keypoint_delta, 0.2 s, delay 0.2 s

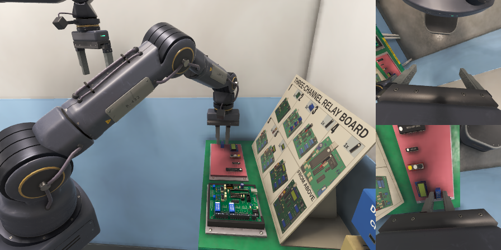R 112 420 734, 0 100 0, -99 0 15, 22. L -289 141 707, 0 100 0, -85 0 52, 110. Base. Camera 460, -2 43 90, 100 4 0

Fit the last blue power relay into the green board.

R500502500489500501512500498 L500500500500500500500500500
